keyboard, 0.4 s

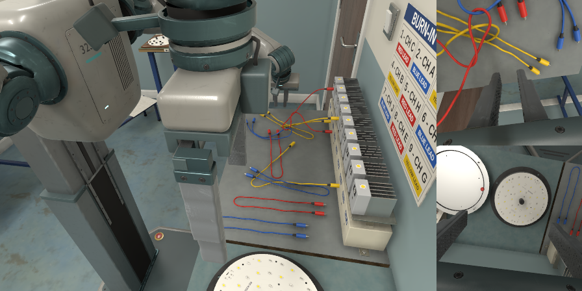R -13 247 215, 0 100 0, 21 0 98, 128. L 200 603 1008, 10 89 43, -97 0 23, 25. Base. Camera 720, -6 62 78, 100 9 0

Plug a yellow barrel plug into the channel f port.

L> a42 f36 w63 i1 q35
